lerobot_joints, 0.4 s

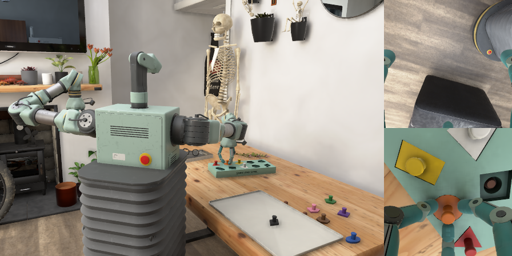R joints 80 22 -77 44 -138 109 14, 659 -259 58, 0 0 -100, -88 48 0, 31, tips 0 -24 146, 20 12 146, -21 12 146. L joints 154 89 -119 122 -145 166 -128, 277 459 286, 0 0 -100, 0 -100 0, 142, tips 0 82 147, 71 -41 147, -71 -41 147. Torso joints 307. Base. Camera -1037 -480 609, 95 25 -21, 25 -97 2
{"right_j1.pos": 79.8, "right_j2.pos": 22.4, "right_j3.pos": -76.7, "right_j4.pos": 43.7, "right_j5.pos": -138.3, "right_j6.pos": 108.9, "right_j7.pos": 13.9, "right_grip.pos": 22, "right_thumb_x.pos": 0.0, "right_thumb_y.pos": -23.5, "right_thumb_z.pos": 146.3, "right_index_x.pos": 20.0, "right_index_y.pos": 11.5, "right_index_z.pos": 146.2, "right_middle_x.pos": -20.6, "right_middle_y.pos": 12.2, "right_middle_z.pos": 146.3, "left_j1.pos": 154.0, "left_j2.pos": 89.3, "left_j3.pos": -119.3, "left_j4.pos": 122.0, "left_j5.pos": -145.4, "left_j6.pos": 165.8, "left_j7.pos": -128.2, "left_grip.pos": 100, "left_thumb_x.pos": 0.0, "left_thumb_y.pos": 82.0, "left_thumb_z.pos": 146.6, "left_index_x.pos": 71.1, "left_index_y.pos": -41.0, "left_index_z.pos": 146.5, "left_middle_x.pos": -71.1, "left_middle_y.pos": -41.0, "left_middle_z.pos": 146.5, "t1.pos": 307.0, "forward.pos": 0.0, "left.pos": 0.0, "turn_left.pos": 0.0}

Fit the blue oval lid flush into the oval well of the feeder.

{"right_j1.pos": 82.0, "right_j2.pos": 29.0, "right_j3.pos": -75.3, "right_j4.pos": 55.3, "right_j5.pos": -141.1, "right_j6.pos": 116.5, "right_j7.pos": 15.2, "right_grip.pos": 22, "right_thumb_x.pos": 0.0, "right_thumb_y.pos": -23.3, "right_thumb_z.pos": 146.1, "right_index_x.pos": 20.4, "right_index_y.pos": 11.8, "right_index_z.pos": 146.3, "right_middle_x.pos": -21.1, "right_middle_y.pos": 11.8, "right_middle_z.pos": 146.2, "left_j1.pos": 154.0, "left_j2.pos": 89.4, "left_j3.pos": -119.2, "left_j4.pos": 122.2, "left_j5.pos": -145.3, "left_j6.pos": 165.7, "left_j7.pos": -128.1, "left_grip.pos": 100, "left_thumb_x.pos": 0.0, "left_thumb_y.pos": 82.0, "left_thumb_z.pos": 146.6, "left_index_x.pos": 71.1, "left_index_y.pos": -41.0, "left_index_z.pos": 146.5, "left_middle_x.pos": -71.1, "left_middle_y.pos": -41.0, "left_middle_z.pos": 146.5, "t1.pos": 307.4, "forward.pos": -0.1, "left.pos": 0.0, "turn_left.pos": 0.0}
